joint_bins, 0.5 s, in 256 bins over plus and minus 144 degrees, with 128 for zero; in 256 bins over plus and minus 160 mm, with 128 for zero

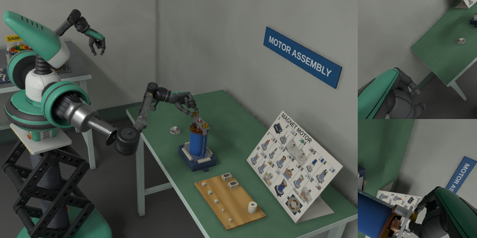R joints 56 65 -46 114 3 -91 0, 542 -452 231, 9 -94 -33, 100 10 -1, 9, tips 16 30 124, 15 63 125, 7 45 63, -10 43 56, -22 41 51. L joints 84 58 -35 123 -94 101 -146, 410 184 338, -1 0 -100, -91 42 1, 8, tips 15 -31 124, 15 -63 126, 7 -44 74, -10 -40 66, -22 -39 59. Torso joints 260. Base. Camera -489 -1546 1161, 55 64 -54, 77 -63 3

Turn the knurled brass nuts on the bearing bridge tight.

135 115 125 113 119 114 128 0 128 128 128 128 128 128 128 128 128 128 128 128 128 128 128 128 128 128 128 128 128 128 19 128 128 128 128 128 128 128 128 128 128 128 128 128 128 128 128 128 128 128
